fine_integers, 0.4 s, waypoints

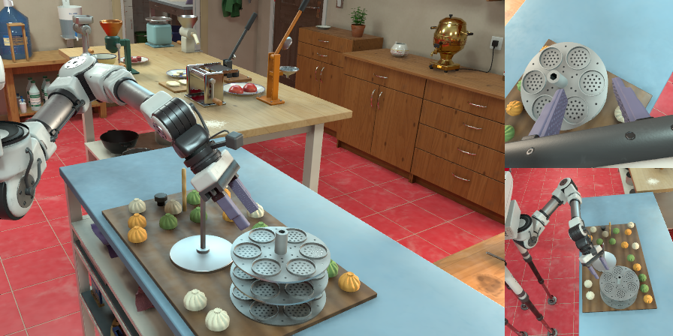R 610 -255 235, 38 -52 -77, -80 -61 1, 60. Base. Camera 68 -922 706, 58 71 -40, 78 -62 4
60950,-25547,23480,24136,-11916,8692,6013,0,0,0

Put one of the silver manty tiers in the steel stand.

64361,-25863,19671,26706,-4951,12325,6013,-7,17,1
